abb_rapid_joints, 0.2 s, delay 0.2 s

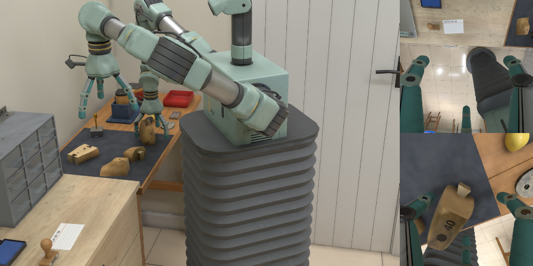R joints -33 127 -51 120 -41 -1 -27, 180 -552 42, 0 0 -100, -100 -1 0, 124, tips 0 -70 146, 60 35 146, -61 35 146. L joints 128 18 -97 86 -96 120 -62, 451 50 432, 0 0 -100, 0 -100 0, 142, tips 0 82 147, 71 -41 147, -71 -41 147. Torso joints 418. Base. Camera 657 1464 1001, -29 -86 -43, -94 33 -3
T_ROB_R: MoveAbsJ [-33.5,127.1,-50.8,120.4,-41.4,-0.8,-26.6], vmax, fine, tool0;
T_ROB_R: g_MoveTo 123.5;
T_ROB_R: Set_thumb [0.0,-69.8,146.3];
T_ROB_R: Set_index [60.3,34.7,146.5];
T_ROB_R: Set_middle [-60.5,35.0,146.3];
T_ROB_L: MoveAbsJ [127.9,17.7,-96.7,86.4,-95.6,120.4,-62.1], vmax, fine, tool0;
T_ROB_L: g_MoveTo 142.1;
T_ROB_L: Set_thumb [0.0,82.0,146.6];
T_ROB_L: Set_index [71.1,-41.0,146.5];
T_ROB_L: Set_middle [-71.1,-41.0,146.5];
Set_torso [417.9];
Set_base [0.0,0.0,0.0];

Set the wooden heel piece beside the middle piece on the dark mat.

T_ROB_R: MoveAbsJ [-36.3,126.0,-49.1,119.6,-40.7,-2.6,-26.2], vmax, fine, tool0;
T_ROB_R: g_MoveTo 106.9;
T_ROB_R: Set_thumb [0.0,-63.0,146.3];
T_ROB_R: Set_index [51.9,29.8,146.4];
T_ROB_R: Set_middle [-52.1,29.7,146.2];
